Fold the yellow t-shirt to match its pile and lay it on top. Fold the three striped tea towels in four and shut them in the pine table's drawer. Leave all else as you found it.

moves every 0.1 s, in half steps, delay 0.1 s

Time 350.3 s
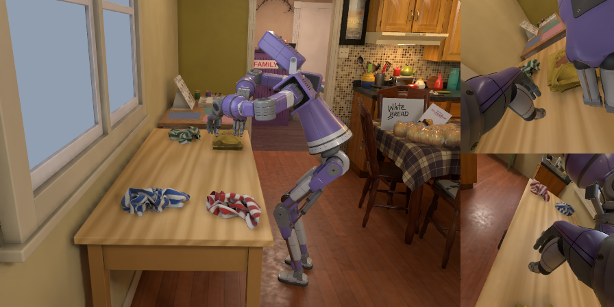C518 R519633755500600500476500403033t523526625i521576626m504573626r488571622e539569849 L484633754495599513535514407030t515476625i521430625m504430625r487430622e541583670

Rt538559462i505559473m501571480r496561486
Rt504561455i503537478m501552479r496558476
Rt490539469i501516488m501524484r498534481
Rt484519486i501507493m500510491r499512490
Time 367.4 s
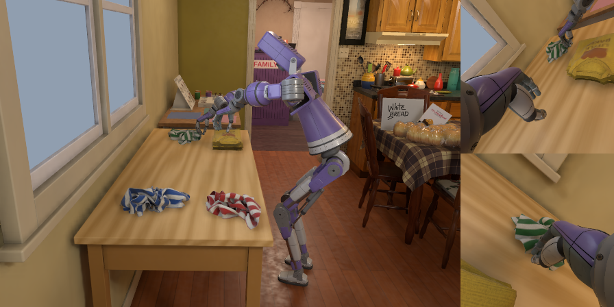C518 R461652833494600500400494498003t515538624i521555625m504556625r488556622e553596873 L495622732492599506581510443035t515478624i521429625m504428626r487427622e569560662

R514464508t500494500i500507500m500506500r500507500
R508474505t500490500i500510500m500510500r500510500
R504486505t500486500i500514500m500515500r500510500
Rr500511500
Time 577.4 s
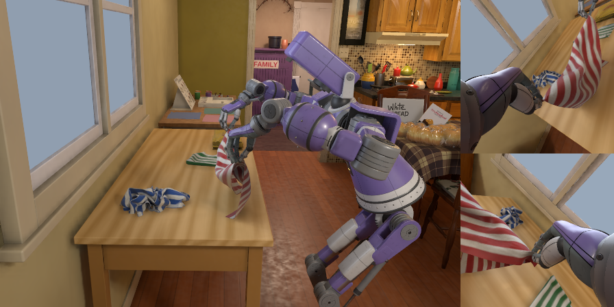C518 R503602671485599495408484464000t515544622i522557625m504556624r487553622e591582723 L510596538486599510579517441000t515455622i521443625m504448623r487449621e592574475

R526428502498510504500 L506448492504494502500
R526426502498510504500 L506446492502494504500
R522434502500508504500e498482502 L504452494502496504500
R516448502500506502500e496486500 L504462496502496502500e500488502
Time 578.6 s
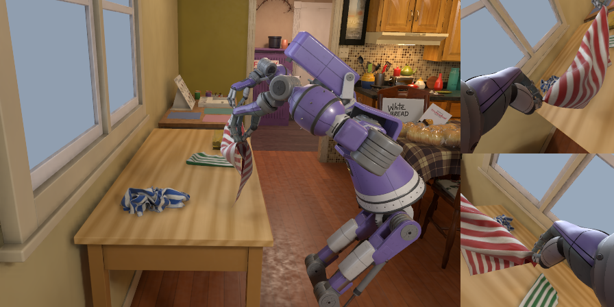C518 R510581672481598495406480472000t515544622i522557625m504556624r487553622e591577723 L512581536483598512581520445000t515455622i521443625m504448623r487449621e592571475

hold
hold
hold
hold
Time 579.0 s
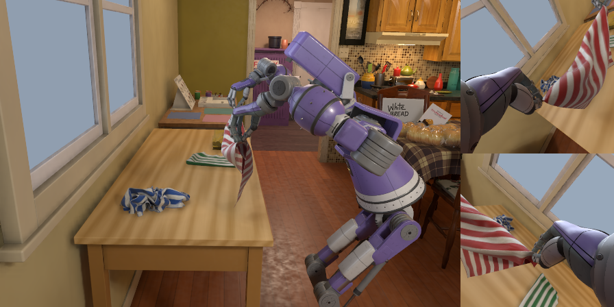C518 R510582672481598495406480472000t515544622i522557625m504556624r487553622e591577723 L512581536483598512581520445000t515455622i521443625m504448623r487449621e592571475

hold
hold
hold
hold
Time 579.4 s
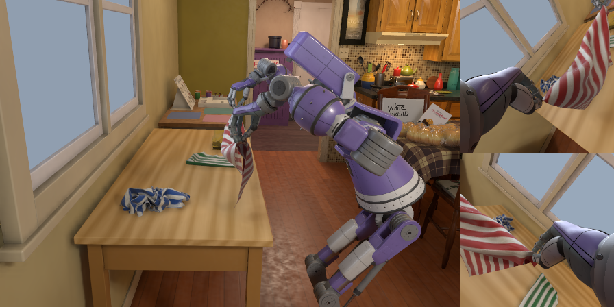C518 R510582672481598495406480472000t515544622i522557625m504556624r487553622e591577723 L512581536483598512581520445000t515455622i521443625m504448623r487449621e592571475

hold
hold
hold
hold
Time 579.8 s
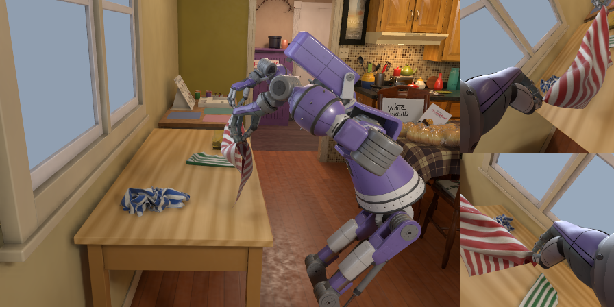C518 R510582672481598495406480472000t515544622i522557625m504556624r487553622e591577723 L512581536483598512581520445000t515455622i521443625m504448623r487449621e592571475

hold
hold
hold
hold
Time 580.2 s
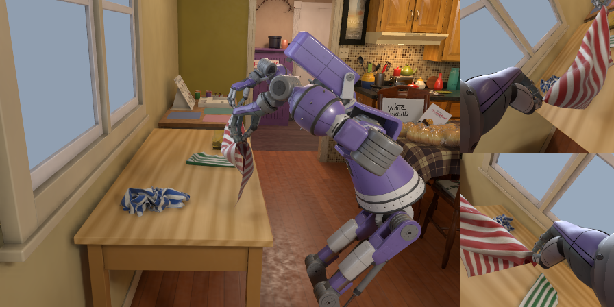C518 R510582672481598495406480472000t515544622i522557625m504556624r487553622e591577723 L512581536483598512581520445000t515455622i521443625m504448623r487449621e592571475

hold
hold
hold
hold
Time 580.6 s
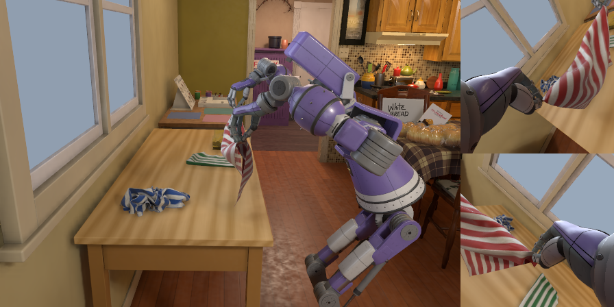C518 R510582672481598495406480472000t515544622i522557625m504556624r487553622e591577723 L512581536483598512581520445000t515455622i521443625m504448623r487449621e592571475

hold
hold
R498500500
R486500500498500504500 L492500500
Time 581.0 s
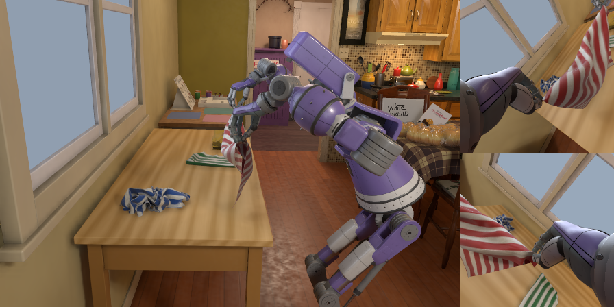C518 R510582672481598495406480472000t515544622i522557625m504556624r487553622e591577723 L512581536483598512581520445000t515455622i521443625m504448623r487449621e592571475

R470500500498500506500 L482500502500502502500
R450502500496498508500 L472502504502504502500
R434502502496496512500 L464502506502506502500
R428504502496494514500 L460504508502506504500
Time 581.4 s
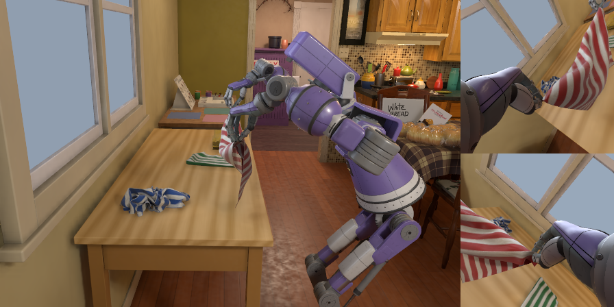C518 R502582672477597492407476472000t515544622i522557625m504556624r487553622e586579722 L508581536483598513580522444000t515455622i521443625m504448623r487449621e588570476

R428504504496494514500 L460504508502506504500
R430504504496496514500 L462506506502506504500
R430504504496496514500 L462506508502506504500
R428506506496494516500 L462510508502506504500e476496510
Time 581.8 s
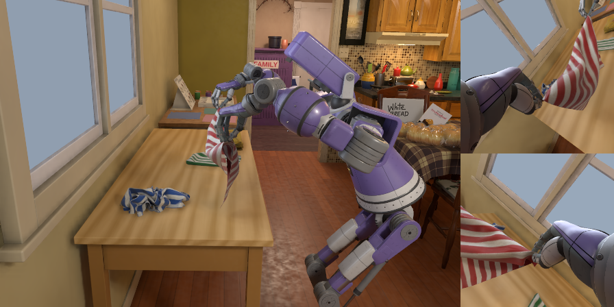C518 R487582672468594489411466469000t515544622i522557625m504556624r487553622e578583719 L499582538481597515577524441000t515455622i521443625m504448623r487449621e582570478

R430510506496494514500 L462510510502506504500e478494510
R432518508496496512500 L464514508502506502500
R434528508496498510500 L466518508502508502500
R438536510496498508500 L470522508502510502500
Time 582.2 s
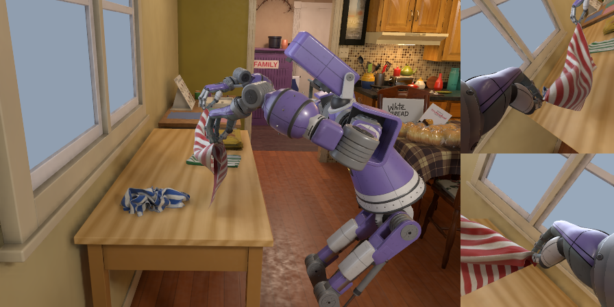C518 R472585673461591484416458467000t515544622i522557625m504556624r487553622e571587715 L492584540480596517573526437000t515455622i521443625m504448623r487449621e577570480

R448544510498496506500 L474526508500510502500
R480546512502498500500 L490534510498510500500
R514546512504498494500 L508538510498510498500
R544538510504500490500 L524534508496510496500
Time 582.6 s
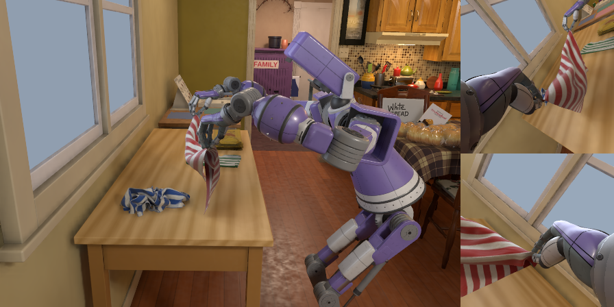C518 R464593675459590483417456466000t515544622i522557625m504556624r487553622e568590713 L488589541480596518569527433000t515455622i521443625m504448623r487449621e574571481

R562530508506500488500 L532530506496508496500
R568526506506500486500e552482528 L534528506496506496500
R566526506504500486500e552476526 L532528504496506496500
R562532506504500486500e550482522 L530530504496506494500
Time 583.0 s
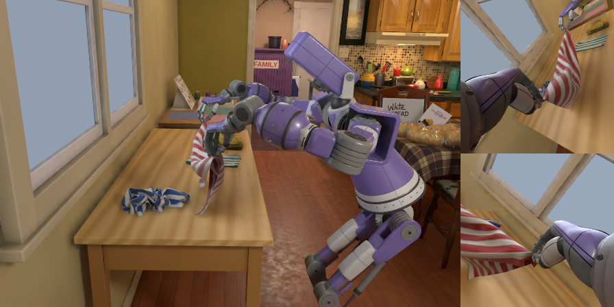C518 R477601677467594487414465464000t515544622i522557625m504556624r487553622e580588719 L494597543484597517565523428000t515455622i521443625m504448623r487449621e578574479

R558540506504500488500 L528534506496508494500
R554544506504500488500 L524534506496506496500
R554548504504500488500 L522534504494506496500
R552550504504498490500 L522534504494506496500
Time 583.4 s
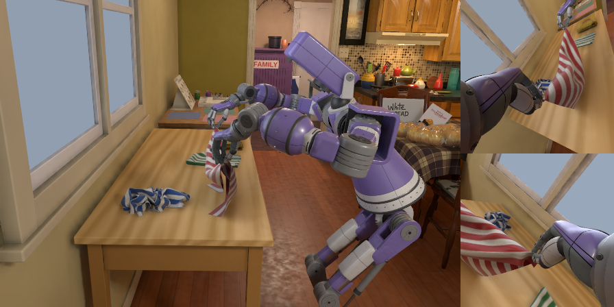C518 R489609679475596490411473463000t515544622i522557625m504556624r487553622e590585723 L500604544488598514563519424000t515455622i521443625m504448623r487449621e580575478

R550554504504500490500 L520534504494506496500
R546554504504500490500 L518534506496504496500
R544556504504500490500 L518534504496504496500
R544558502504500490500 L518534504496506496500
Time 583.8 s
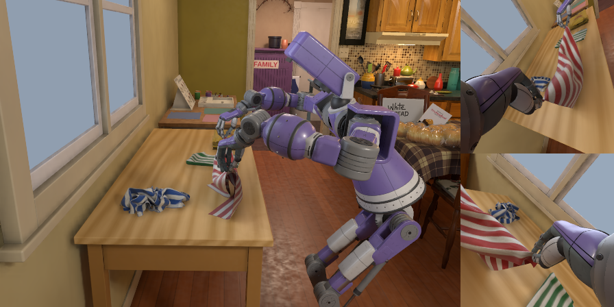C518 R500620680482598493409480462000t515544622i522557625m504556624r487553622e598581724 L504611545491599511560514421000t515455622i521443625m504448623r487449621e581577478

R544558502504500490500 L518534506496506496500
R542558502502498492500 L518534508496506498500
R540560502502500494500 L518532508498506498500
R540562502502500494500 L516532506e506502498
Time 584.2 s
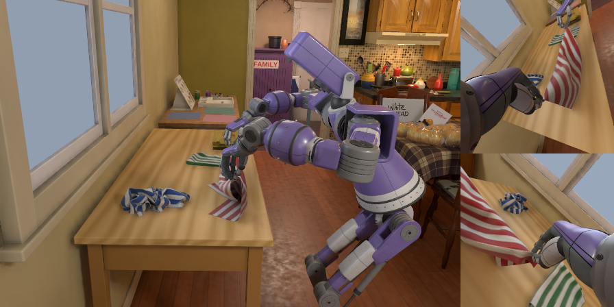C518 R508631680487599495409486462000t515544622i522557625m504556624r487553622e602579725 L507617546494599509558511419000t515455622i521443625m504448623r487449621e582578477

R538562500 L516532506500504500500e504500500
R536564502502500496500 L516530508498506500500
R536564500502500496500 L516532508498506500500
R534564500502500496500 L514530508500506500500
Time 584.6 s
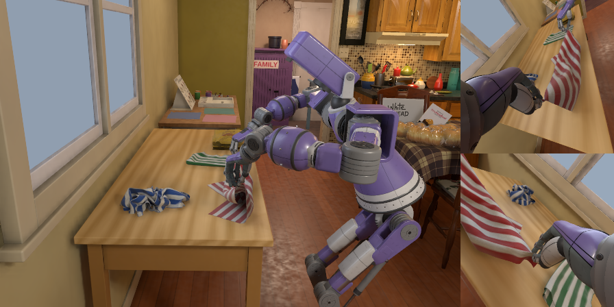C518 R516644680490599496408489462000t515544622i522557625m504556624r487553622e605576725 L511624547494600508555510417000t515455622i521443625m504448623r487449621e583579477

R532562500500500496500 L514530508500504500500
R524552500500500496500 L510522508500504500500
R518540502 L508516506
R510522502 L504508504500502498500
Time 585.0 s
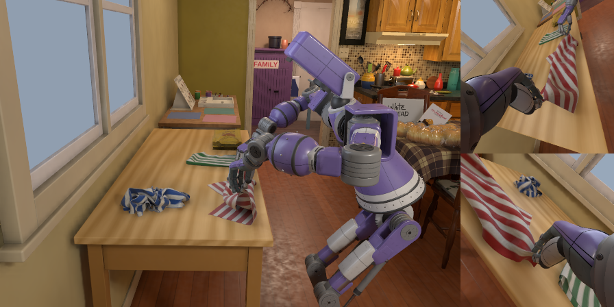C518 R522656680493600496408492462000t515544622i522557625m504556624r487553622e606577725 L514629549495600508552509415000t515455621i521443625m504448623r487449621e584580477

R502506500
hold
L500500500
hold
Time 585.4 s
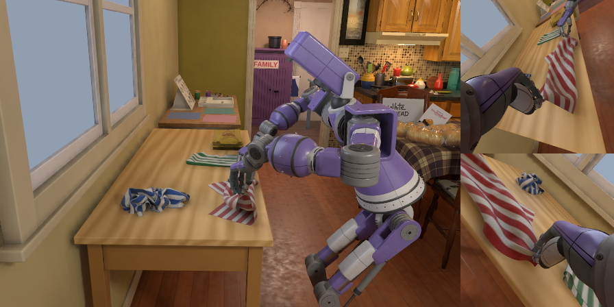C518 R523659681493600497408493462000t515544622i522557625m504556623r487553622e605578725 L514630549496600508551509415000t515455621i521443625m504448623r487449621e583580477

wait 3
Rt501509497r500501500
Rt501501499i499497498m500503500r500505500
Rt500490502i499505500m500508502r500509500
Rt500483502i499510500m500510502r501509499
Rt500482502i500511501m500508501r500510500
Rt500490501i500507500r500507500
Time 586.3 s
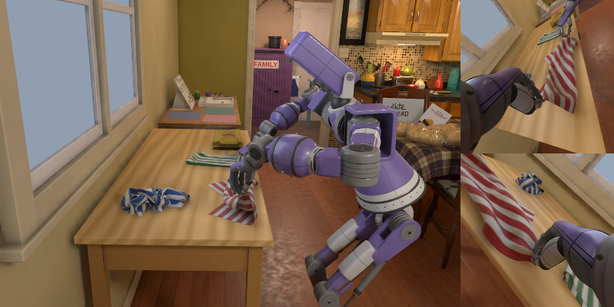C518 R523659681493600497408493462017t515533624i521563625m504565625r488562621e605578725 L514630549496600508551509415000t515455621i521443625m504448623r487449621e583580477

Ri500502500m500502500
hold
hold
hold
R500482506502498500500t500498500i500502500m500502500r500503500
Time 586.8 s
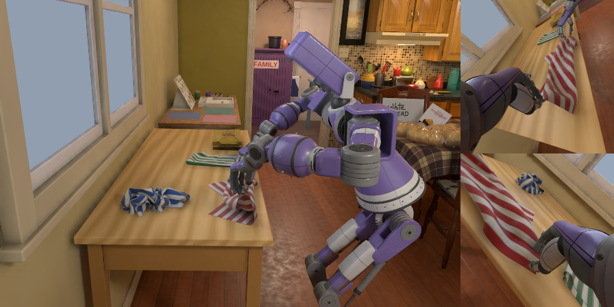C518 R523659681493600497408493462027t515526624i521567625m504567625r487568621e605578725 L514630549496600508551509415000t515455621i521443625m504448623r487449621e583580477

R500464510502494500500i500503500m500503500
R500446514502488500500t500494500i500506500m500506500r500507500
R498440512500482500500t500498500i500502500m500502500r500502500
R494446504500476498500t500495500i500504500m500504500r500504500
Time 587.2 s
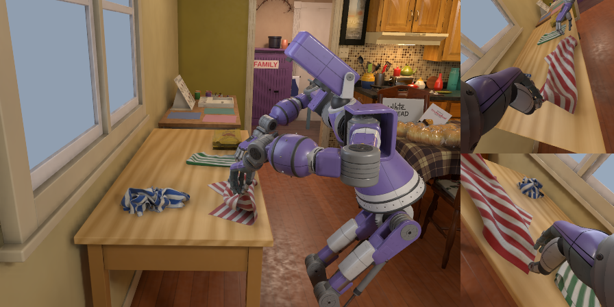C518 R523649683493600498411493455035t515522624i521572625m504572625r487573622e608572725 L514630549496600508551509415000t515455621i521443625m504448623r487449621e583580477

R488458494500472498500t500498500i500502500
R480470484500468500500t500497500i500503500
R474472480500468500500m500502500r500501500
R470474474500468500500r500501500
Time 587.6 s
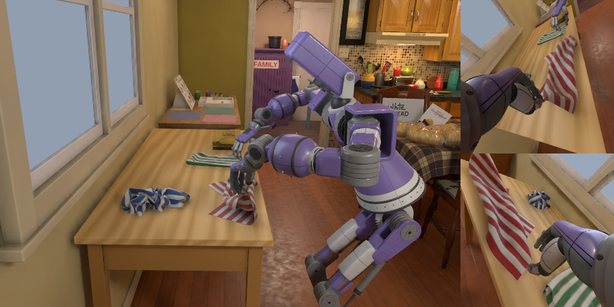C518 R520642681495600496422494437040t515519624i521575625m504575625r487575622e606575725 L514630549496600508551509415000t515455621i521443625m504448623r487449621e583580477

R466476470500468500500t500499500
R462482468500468500500
R462484468500468500500t500499500i500501500r500501500
R462488466500468500500e438544484
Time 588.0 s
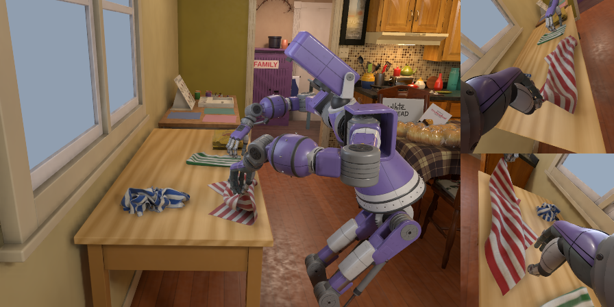C518 R512637674496600495439494421042t515519624i521575625m504576625r487576622e595586724 L514630549496600508551509415000t515455621i521443625m504448623r487449621e583580477

R464490466500468500500t500499500m500501500
R466492466500468500500
R470496468500470500500
R472500468500470500500
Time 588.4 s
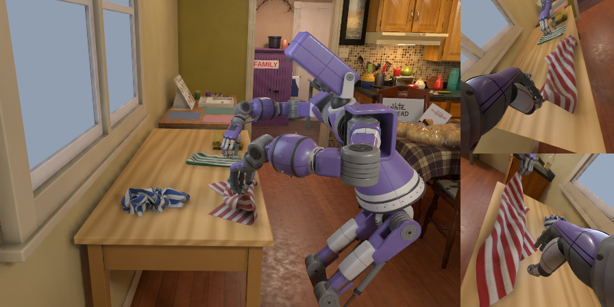C518 R506636668497600494456494410043t515518624i521576625m504576625r487576622e585592720 L514630549496600508551509415000t515455621i521443625m504448623r487449621e583580477

R472504466500468500500
R472506464500468500500
R472508464500470500500
R472512462500468500500
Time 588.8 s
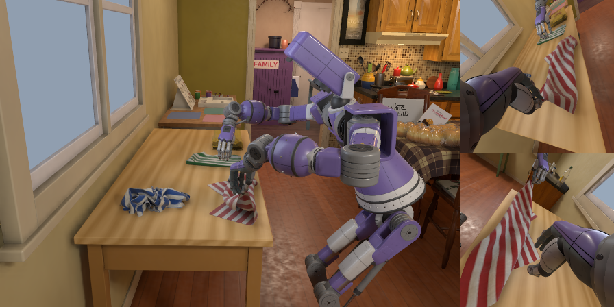C518 R500637660499600493480493402043t515518624i521576625m504576625r487576622e570599712 L514630549496600508551509415000t515455621i521443625m504448623r487449621e583580477

R472516464500468500500
R472518462500468500500
R474520462502470500500
R478522464502470500500
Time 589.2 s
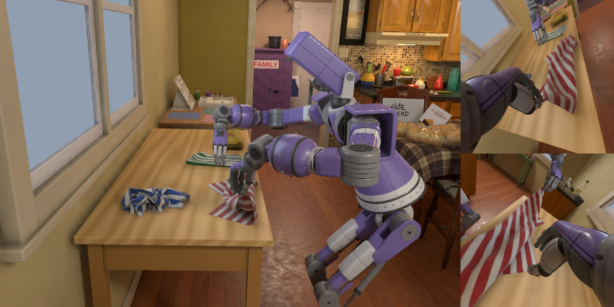C518 R494640652501600493503493400043t515518624i521576625m504576625r487576622e558602702 L514630549496600508551509415000t515455621i521443625m504448623r487449621e583580477

R478524464500468500500
R480528466500468500500
R482532470500470502500
R486544474500472502500
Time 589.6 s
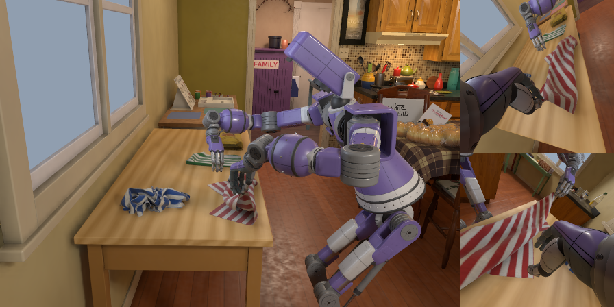C518 R490646645502600494525493403043t515518624i521576625m504576625r487576622e549604690 L514631549496600508551509415000t515455621i521443625m504448623r487449621e583580477

R490554476500474500500
R494556482502480500500
R496548490502488500500
R498526496
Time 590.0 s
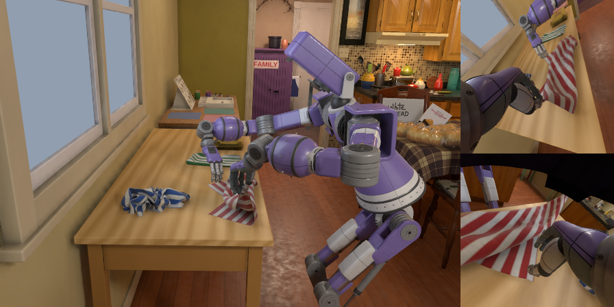C518 R489657642503600494539494408043t515518624i521576625m504576625r487576622e545606681 L514631549496600508551509415000t515455621i521443625m504448623r487449621e583580477

hold
hold
R500500500
R500502500
R500512500
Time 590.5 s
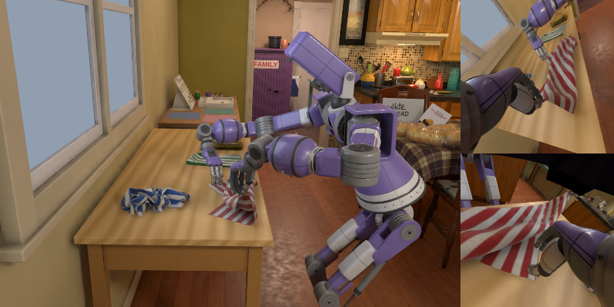C518 R489658641503600494539494408043t515518624i521576625m504576625r487576622e545607681 L514630549496600508551509415000t515455621i521443625m504448623r487449621e583580477

R500522502
R502530502
R502528502
R500520500
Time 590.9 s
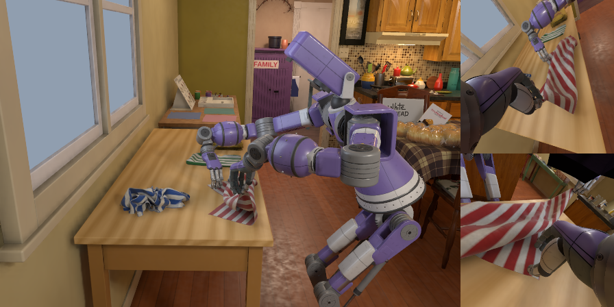C518 R489662642502600494539494408043t515518624i521576625m504576625r487576622e545608680 L514630549496600508551509415000t515455621i521443625m504448623r487449621e583580477

hold
R502512500
R502510500
R502508500t499499501
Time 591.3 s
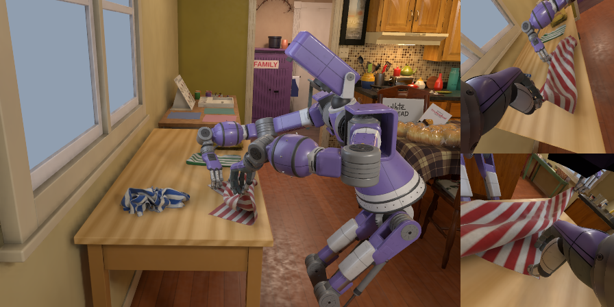C518 R489662642502600495539495408044t515518624i521576625m504576625r487576622e545608680 L514630549496600508551509415000t515455621i521443625m504448623r487449621e583580477

R502506500
hold
Rt500502500i500498500m500498500r500498500
R500506502t500505499r500494500
Rt500502500r500498500
Rt500505500i500498500m500499500r500496500
Rt501510498i500495499m500497499r500497500
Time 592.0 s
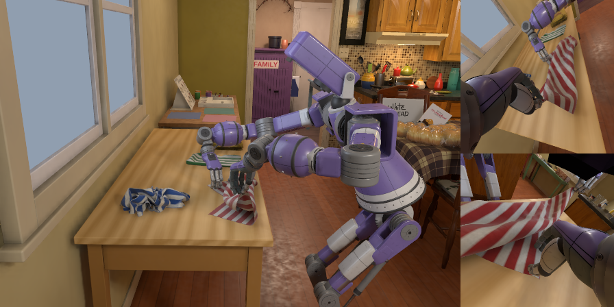C518 R489662642502600495539495408040t515519624i521574625m504575625r487573622e545608680 L514630550496600508551509415000t515455621i521443625m504448623r487449621e583580477

Rt500501500i500500501m500499500r500498500
Rt500505499i500497500m500497500r500497500
Rt500497501i500501500m500499500r500502500
R502506500t500502500i500497499r500497500
